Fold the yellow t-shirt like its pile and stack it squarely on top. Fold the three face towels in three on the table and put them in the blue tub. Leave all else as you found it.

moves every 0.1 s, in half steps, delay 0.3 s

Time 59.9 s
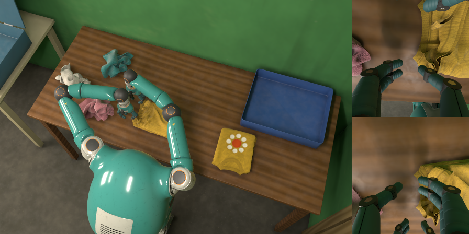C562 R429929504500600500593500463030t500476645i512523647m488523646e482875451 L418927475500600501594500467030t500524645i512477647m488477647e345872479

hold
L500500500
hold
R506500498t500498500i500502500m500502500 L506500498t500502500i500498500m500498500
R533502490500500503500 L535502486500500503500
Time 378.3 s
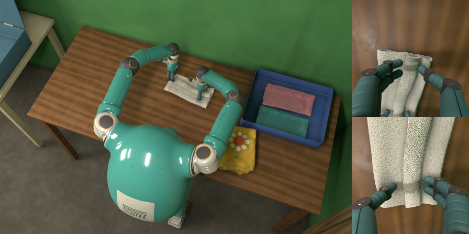C562 R524937515502600506537494593054t500464645i512535647m488535647e558848453 L480929543498600494536506593029t500524646i512477647m488478647e431844500

hold
hold
R500476497497512503500t500501501i500497500m500497500 L497490497503512500500t500502500i500498500m500497500
R502452493494524502500t500504499i500496499m500496499 L494478492504526499500t500503500i500497500
R502438493493530504500t500515497i500489498m500489498e503458497 L491472492504532499500m500497500
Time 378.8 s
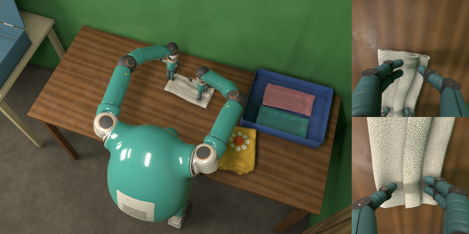C562 R524937515502600506537494593054t500464645i512535647m488535647e558848453 L480927544499600497536503593028t500523646i512478647m488478647e429841500

R501444492493532504500t500518496i500487497m500487497 L492476491503532497500t500503500i500496500m500496500
R503464492495534504500t500501501i500498501m500498501 L495486494502532496500t500503500i500496500m500496500
R505486490497534505500t500501501i500498500m500498500 L496494495502536496500t500503500
R506498492498536504500t500493503i500504502m500504502 L496502495500538497500
R505498490498536504500 L498500494500538494500
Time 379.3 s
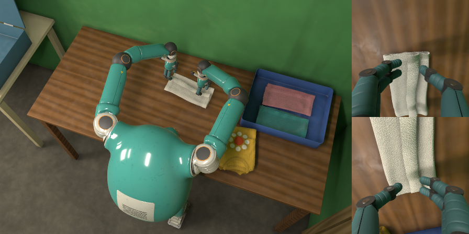C562 R525925513500600501558500582029t500478643i512524645m488524645e559841453 L478921542500600500558500582035t500527646i512474647m488474647e424835500

R505498490498536504500 L496500495500538494500
R507498489498536504500 L496500495502538496500
R507500489498536504500t500499500 L498502494500538497500
R507500489498536504500 L496502493499538496500
R505498490500536506500 L496502495500538494500
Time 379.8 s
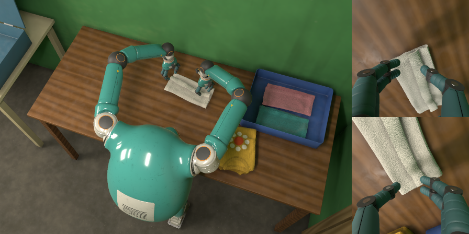C562 R526924511496600500581503558039t500471646i512527647m488527647e563839450 L477921541505600501582496557040t500529646i512472647m488472647e419835501

R505498490500536506500 L496500495502538496500
R507498489498536504500 L496500495502538496500
R507498489498536504500 L498500494500538494500
R505498490498536504500 L498502494499536496500
R505498490498536504500 L496500495500536497500
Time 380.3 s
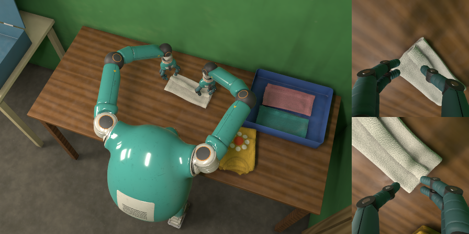C562 R528923508491600501597508524040t500471646i512527647m488527647e568838447 L476921539509600499597492521040t500529646i512472647m488472647e414836502

R505498490498536504500 L496500495502538496500
R507498489500536506500e512488490 L498500494500538494500
R507498489500534506500 L498500494500538494500
R505498490498534504500 L496500495502538496500
R507498489498536504500 L497500497502538496500
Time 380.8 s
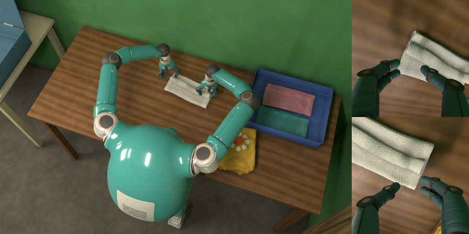C562 R529923505488599503599512494040t500471646i512527647m488527647e571837445 L476921538512599497599488489040t500529646i512472647m488472647e411838502

R505498490498534504500 L497502497502536496500e497502500
R503500495500522503500 L497502497500522497500
R502500499
hold
R500500500
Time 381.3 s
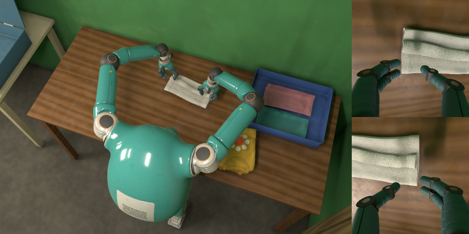C562 R531922503486599506592515463040t500471646i512527647m488527647e574834441 L475921536514599494589485457040t500529646i512472647m488472647e409839502

R497504500 L500504500
R493524498 L496524493
R492548497500502500500 L493546485500498500500
R489560496 L490558482
R490556498500502500500 L491556484500498500500
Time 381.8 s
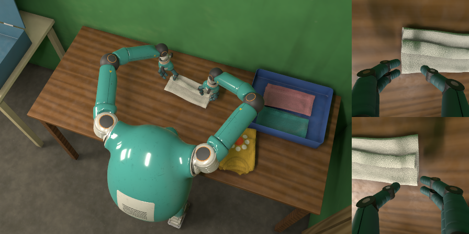C562 R530924502486599506591516462040t500471646i512527647m488527647e574835441 L475923536514599493589484456040t500529646i512472647m488472647e408840502

R492544499 L495542488
R497528500 L499528496
R499520498 L500520500
R500520500 L500520500
R500514500 L500514500
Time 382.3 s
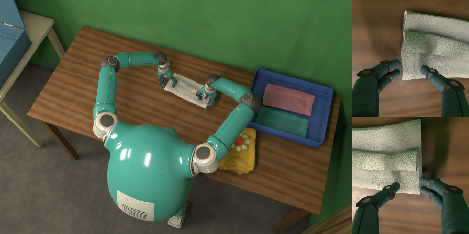C562 R528936502486599506591516461040t500471646i512527647m488527647e572841444 L473935532514599493589484457040t500529646i512472647m488472647e407845502

Ri500501500m500501500
hold
Ri500502500m500502500
Rt500502500i500500501m500500501 Lt500497500i500502501m500502501
Rt500505499i500498500m500498500 L502508499499500498500t500496499i500502500m500502500
R497508500500500503500t500511497i500493499m500493499 L503508497497500497500t500491498i500506499m500506499
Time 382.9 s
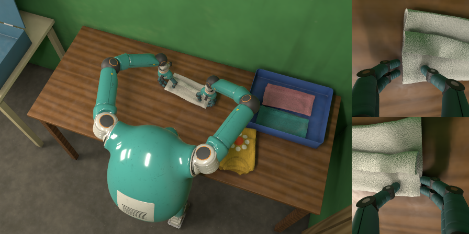C562 R528939502486599507591515461039t500471646i512527646m488527646e572843444 L473937533514599494589485457040t500529646i512472646m488472646e408847502

R496508501501500504500t500519494i500487497m500487497 L505508496497500497500t500484495i500512497m500512497
R496506501501500504500t500524491i500483495m500483495 L504508499497500497500t500477491i500517495m500517495
R497504503501500504500t500520492i500485496m500485496 L504504499498500494500t500477491i500516495m500516495
R498502501501500504500t500514494i500488497m500489497 L500502500t500480492i500513496m500512496
R500502500502500506500t500511497i500493499m500493499 L497504503497500497500t500484494i500510497m500509497
R500502500502500506500t500510497 L498504501496500495500i500510497m500508498
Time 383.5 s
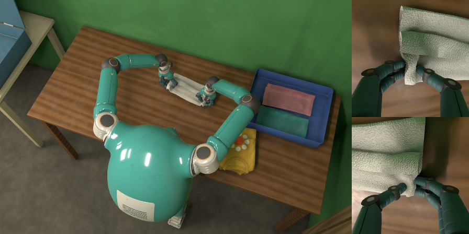C562 R526939502483598508590519461008t500487641i512513643m488512643e572844444 L475938532518598492588480458012t500516641i512485643m488487643e408849502

R500504500502500506500 L497504500498500494500t500485495i500511497m500509498
R497504500502500506500t500511496i500493498m500492498 L500504500498500494500t500485494m500510497
R497504500502500509500t500514494i500491497m500490497 L500504500496500493500t500485494i500512496m500511497
R498504501503500510500t500515493i500489496m500489496 L502504499495500491500t500484493i500513495m500513496
R498504501504500507500t500517492i500488496m500488495
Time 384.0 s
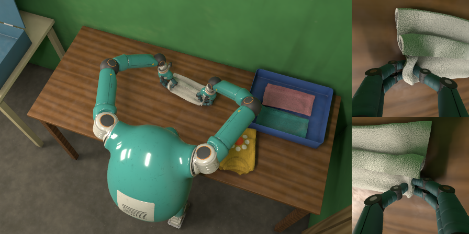C562 R526939503478597510589524462006t500488642i512511643m488511644e574845443 L475938531522597490587476458007t500512642i512488644m488488643e406850502

R497504500501500504500i500488496m500487495 L502504499496500495500t500483492i500513495
R497502500500500503500 Lm500513495
Ri500487495 L502506499i500514495
Lm500514495
Rm500487495
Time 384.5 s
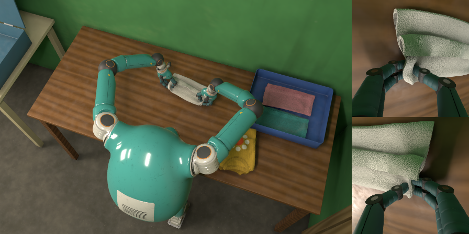C562 R525939503472595512587530462004t500490643i512510644m488511644e576847441 L476937531528595487586469459006t500511642i512488644m488488644e404851502

Rt500518491 Lt500482491
hold
Rm500486494 Li500514494
Ri500487495
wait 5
R500492500498500504500 L500492497494500500500
R500480500494500508500 L499480496490500498500
R500472500492500509500 L499472496489500496500
R500468500495500510500i500486494e505490496 L499470496489500496500m500514494
R500468500495500510500 L497470497489500499500
R502470499492498509500 L496470495487498500500
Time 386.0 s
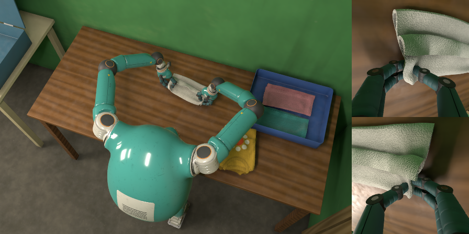C562 R525937503470595510586532461004t500490643i512510644m488510644e577847440 L476936531528594483586467460006t500511643i512489645m488489645e403852502

R500468494487498509500 L495466488484496503500
R498464491481496508500 L492464481481494506500t500481491
R497460490479496510500 L492460475478494508500
R497460490479496510500 L489460472479494510500e504478502
R497462490479494510500 L491460474479494510500i500514494m500515494e503476500
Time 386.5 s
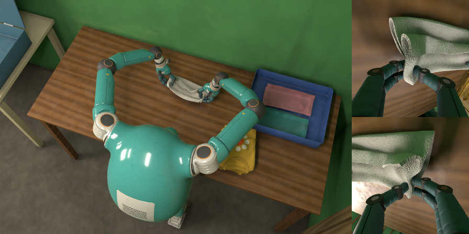C562 R525929502462592503584536459003t500489643i512509644m488510644e578845439 L475927529529592473586462466005t500512643i512489645m488489645e402850502

R495460488479494510500 L489462475479492510500t500481490
R497460490480496507500 L489462475479492510500
R495462491480496507500 L491464477481494508500
R498478494 L494478487487496506500
R500494497 L499492496
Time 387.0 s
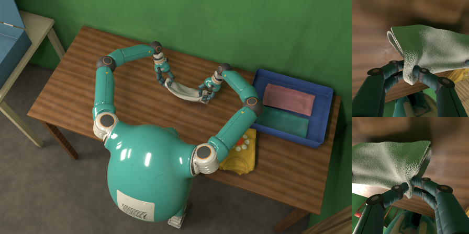C562 R524918499454587484582535456003t500489643i512509644m488510644e575844442 L473916521525587458591464478005t500511643i512489645m488488645e403844502

L502500499
hold
hold
hold
hold
